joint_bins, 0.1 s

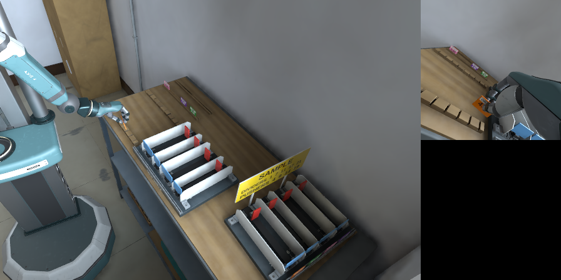R joints -90 10 145 -32 1, 45 458 117, -1 34 -94, 2 94 34, 0, tips 14 40 124, 23 52 125, 6 52 125. Torso joints 589. Base. Camera 988 311 948, -59 37 -72, 47 88 7

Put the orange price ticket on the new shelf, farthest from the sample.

128 128 128 128 128 0 128 128 128 128 128 128 128 128 128 128 146 128 118
